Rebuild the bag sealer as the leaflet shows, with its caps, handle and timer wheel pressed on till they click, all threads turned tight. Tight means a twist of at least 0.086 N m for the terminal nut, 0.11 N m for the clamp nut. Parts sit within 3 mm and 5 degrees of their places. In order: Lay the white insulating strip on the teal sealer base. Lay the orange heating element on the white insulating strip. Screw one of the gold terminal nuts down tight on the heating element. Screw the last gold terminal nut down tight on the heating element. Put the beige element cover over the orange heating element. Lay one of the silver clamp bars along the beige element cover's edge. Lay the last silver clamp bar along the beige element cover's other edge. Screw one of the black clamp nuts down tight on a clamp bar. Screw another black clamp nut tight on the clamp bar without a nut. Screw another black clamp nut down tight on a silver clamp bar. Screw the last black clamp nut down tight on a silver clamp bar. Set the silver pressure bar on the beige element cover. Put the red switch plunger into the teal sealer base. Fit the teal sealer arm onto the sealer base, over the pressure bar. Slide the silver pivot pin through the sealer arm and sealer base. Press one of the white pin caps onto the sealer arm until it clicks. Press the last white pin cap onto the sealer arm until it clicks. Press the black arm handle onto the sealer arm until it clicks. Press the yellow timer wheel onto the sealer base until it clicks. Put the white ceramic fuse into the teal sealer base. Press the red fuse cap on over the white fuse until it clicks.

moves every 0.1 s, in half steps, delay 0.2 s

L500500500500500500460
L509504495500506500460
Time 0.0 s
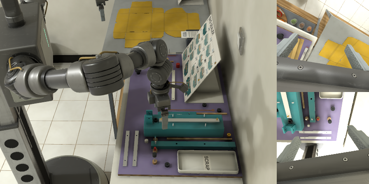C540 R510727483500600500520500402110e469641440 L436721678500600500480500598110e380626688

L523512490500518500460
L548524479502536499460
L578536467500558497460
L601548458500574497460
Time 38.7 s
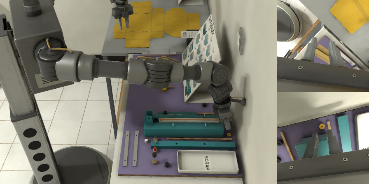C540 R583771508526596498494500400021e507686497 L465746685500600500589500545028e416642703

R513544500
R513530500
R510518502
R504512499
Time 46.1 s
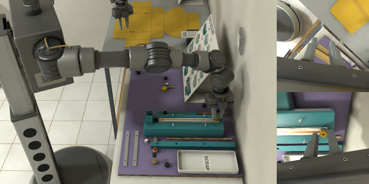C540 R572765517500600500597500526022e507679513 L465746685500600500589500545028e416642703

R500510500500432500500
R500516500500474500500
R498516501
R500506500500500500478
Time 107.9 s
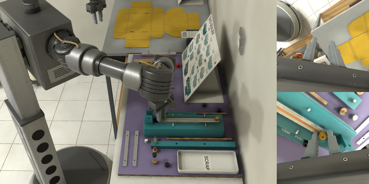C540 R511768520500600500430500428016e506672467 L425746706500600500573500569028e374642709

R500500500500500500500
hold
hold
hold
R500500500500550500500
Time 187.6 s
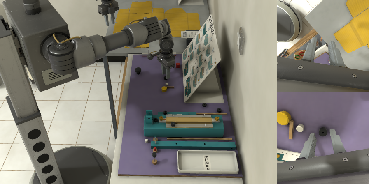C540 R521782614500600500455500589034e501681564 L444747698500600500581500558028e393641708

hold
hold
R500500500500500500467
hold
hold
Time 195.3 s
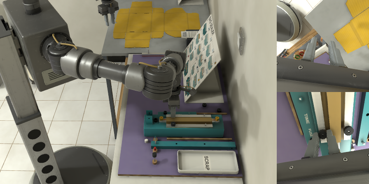C540 R524768527500600500504500400019e507677474 L444746698500600500581500558028e393641707

hold
hold
R500500500500492500500
R500500500500450500500
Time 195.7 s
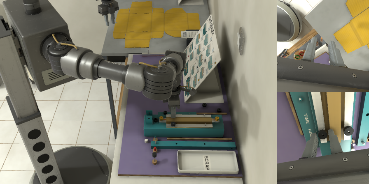C540 R524768527500600500503500400026e507677474 L444746698500600500581500558028e394641707

R503502500500404500500e501490504
R503500500500380500500
R500500500500376500500
R498500501500372500500
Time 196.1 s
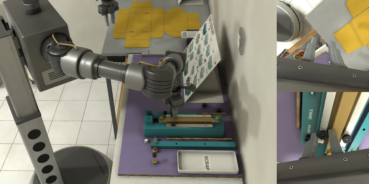C540 R525768527500600500546500411026e508676474 L444746698500600500581500558028e393641707

R499500498500372500500e501486507
R500500500500374500500
R500498500500374500500
R500500500499374498500
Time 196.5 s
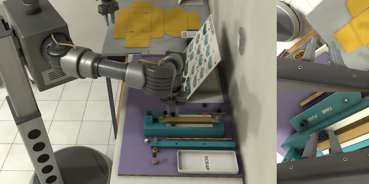C540 R525768527500600500598500481026e508674474 L444746698500600500581500558028e393641707

R500500500499374498500
R499500498500374500500e501488504
R499500498500374500500
R500498500500374500500
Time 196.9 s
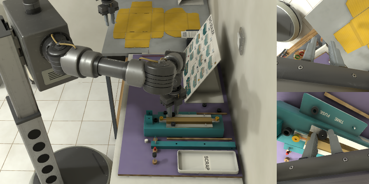C540 R525768527500600500576500565026e508673475 L444746698500600500581500558028e394641707

R500500500500374500500e501490504
R500500500500374500500
R500500500500376500500
R500498500500372500500
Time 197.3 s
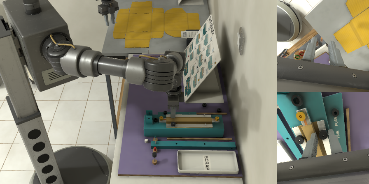C540 R525768527500600500497500600026e508670476 L444746698500600500581500558028e394641707

R500498500500372500500
R498500501500374500500
R498500501500374500500
R500500500500374500500
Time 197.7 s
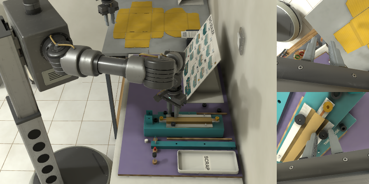C540 R525768527500600500420500560026e508669477 L444746698500600500581500558028e393641707

R500500500500382500474e499510496
R500500500500422500500
hold
hold
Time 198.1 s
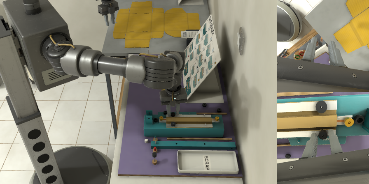C540 R524768527500600500402500480024e509669477 L444746698500600500581500558028e393641707

R500500500500508500500
R500500500500550500500
R500500500500596500500
R500500500500620500500
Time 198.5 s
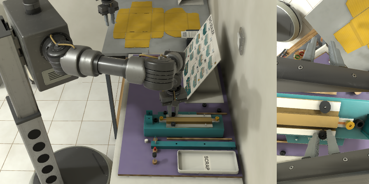C540 R524768527500600500402500479019e508670476 L444746698500600500581500558028e393641707

R500500500500626500500
R500500500500626500500e499506493
R500500500500626500500
R500500500500626500500
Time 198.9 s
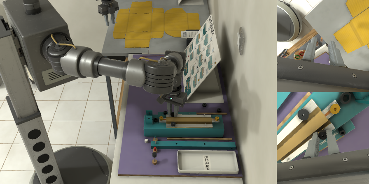C540 R525768527500600500420500559019e508672475 L444746698500600500581500558028e393641707

R500500500500626500500
R500500500500626500500e500504497
R500500500500626500500
R500500500500626500500
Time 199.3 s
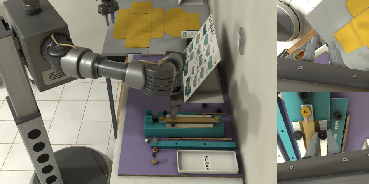C540 R525768527500600500496500600019e508675475 L444746698500600500581500558028e393641707

R500500500500626500500
R500500500500626500500e502506499
R500500500500628500500
R500498500500628500500
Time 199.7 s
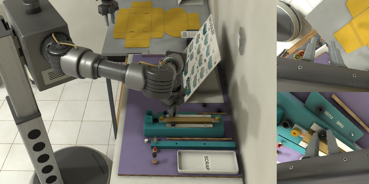C540 R525768527500600500575500566019e508676474 L444746698500600500581500558028e394641708

R500498500500626500500e501494502 Le500500500
R500498500500624500500
R500498500500626500500e501494502
R500498500500626500500
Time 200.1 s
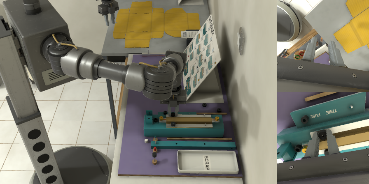C540 R524768527500600500598500481019e508677474 L444746698500600500581500558028e393641707

R500498500500628500500
R500498500500626500500
R500498500500618500500e501506502
R500498500500576500500
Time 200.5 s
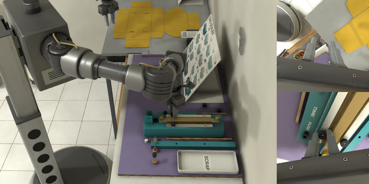C540 R524768527500600500547500412019e507677474 L444746698500600500581500558028e394641708

R500498500500532500500
hold
hold
R500498500500500500510
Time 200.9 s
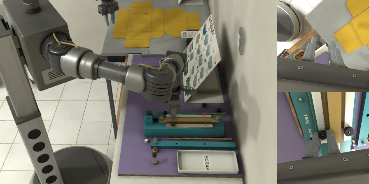C540 R524768527500600500503500400019e507678474 L444746698500600500581500558028e394641708

R500498500500500500507
hold
hold
R500500500500492500500
R500500500500450500500
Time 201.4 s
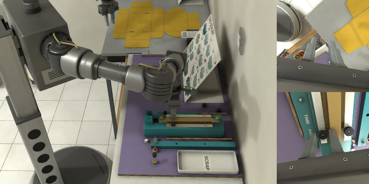C540 R525768527500600500503500400028e507678474 L444746698500600500581500558028e394641708

R500500500500404500500
R499500498500378500500e501486502
R499500498500374500500
R500498500500374500500
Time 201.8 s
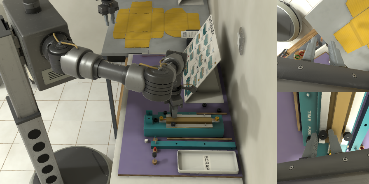C540 R525768527500600500536500407026e507678474 L444746698500600500581500558028e394641708

R500500500500374500500
R500500500500376500500e501490504
R500500500500374500500
R501500502500374500500
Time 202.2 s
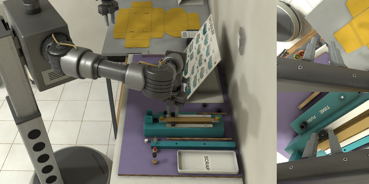C540 R524768527500600500595500469026e508676474 L444746698500600500581500558028e393641707

R500500500500374500500
R500500500500374500500e503484503
R499500498500374500500
R500498500500376500500
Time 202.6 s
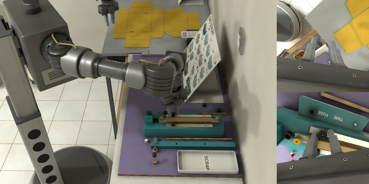C540 R525768527500600500583500555026e508675475 L444746698500600500581500558028e394641708

R500500500500374500500
R500500500500374500500
R500500500500374500500e501490504
R500498500500374500500
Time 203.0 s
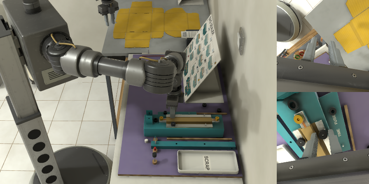C540 R525768527500600500509500600026e508672476 L444746698500600500581500558028e394641708

R500498500500374500500e501484504
R498500501501374502500
R498500501501374502500
R500500500500376500500
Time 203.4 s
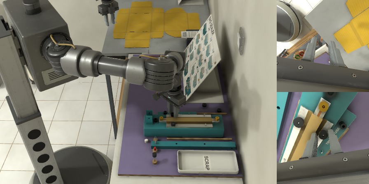C540 R525768527500600499428501569026e509670476 L444746698500600500581500558028e394641707

R502500499502382499475e498506494
R500500500500424500500
R499500498500470500500
hold
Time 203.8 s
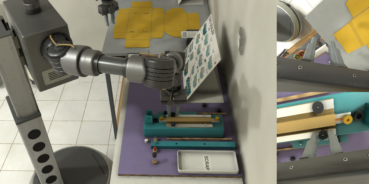C540 R525768527500600500401500489022e509669477 L444746698500600500581500558028e393641707

R500500500500508500500
R500500500500550500500
R500500500500596500500
R500500500500620500500
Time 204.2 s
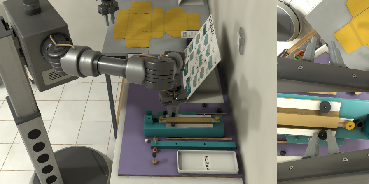C540 R524768527500600500403500477019e508670476 L444746698500600500581500558028e393641707

R500500500500626500500e499508496
R500500500500628500500
R500500500500628500500
R500500500500628500500e500506494
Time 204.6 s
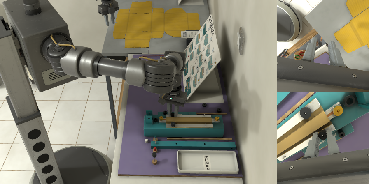C540 R524768527500600500414500551019e508672475 L444746698500600500581500558028e393642707

R500500500500626500500
R500500500500626500500
R500500500500626500500
R500498500500626500500e499506496
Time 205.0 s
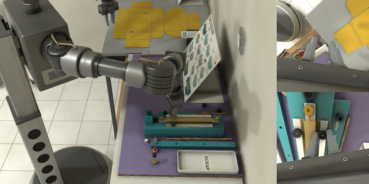C540 R524768527500600500486500599019e508674475 L444746698500600500581500558028e394641708

R500498500500628500500
R500498500500626500500
R500498500500626500500e502506499
R500498500500626500500
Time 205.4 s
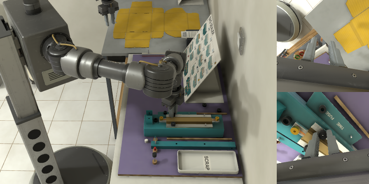C540 R524768527500600500569500572019e508676474 L444747698500600500581500558028e393642707

R500498500500626500500e500498500 Le500498500
R500498500500626500500e501490502
R500498500500628500500
R500498500500626500500e500500500 Le502500499
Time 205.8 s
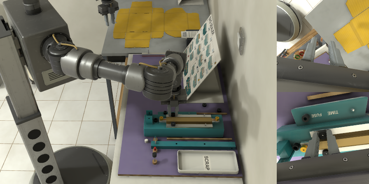C540 R524768527500600500600500491019e508677474 L444746698500600500581500558028e393641707

R500498500500626500500
R500498500500626500500
R500498500500618500500
R500498500500576500500
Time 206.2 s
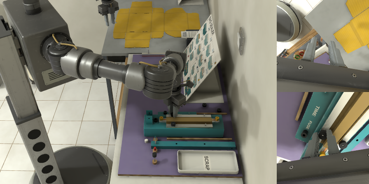C540 R524768527500600500555500417019e508677474 L444747698500600500581500558028e394641707

hold
R500498500500506500500
hold
hold
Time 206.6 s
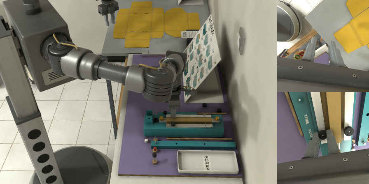C540 R524768527500600500502500400019e507679474 L444746698500600500581500558028e394641707

R500498500500500500510
R500498500500500500507
hold
hold
R500500500500472500500e501494502
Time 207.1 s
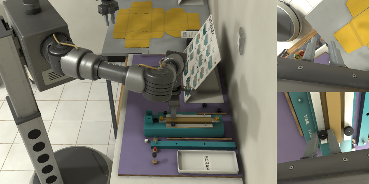C540 R525768527500600500501500400026e507679474 L444746698500600500581500558028e394641707

R500500500500424500500
R500500500500388500500e503490503
R499500498500376500500
R500500500500374500500
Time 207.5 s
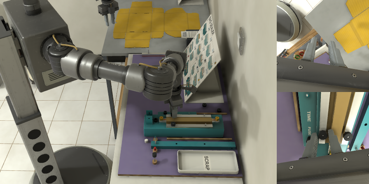C540 R525768527500600500535500406026e508678474 L444746698500600500581500558028e393641707

R499500498500374500500e501486502
R500500500500374500500
R500498500500376500500
R498500501500374500500
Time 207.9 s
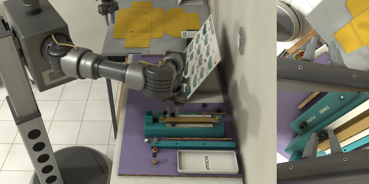C540 R525768527500600500595500468026e508676474 L444746698500600500581500558028e393641707

R500500500500374500500
R500500500500372500500e501490504
R500500500500374500500
R500498500500374500500e502486509
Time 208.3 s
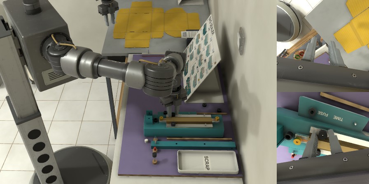C540 R525768527500600500584500554026e508674475 L444746698500600500581500558028e394641707

R500498500500376500500
R500500500500374500500
R499502498500374500500
R500498500500374500500e501488504
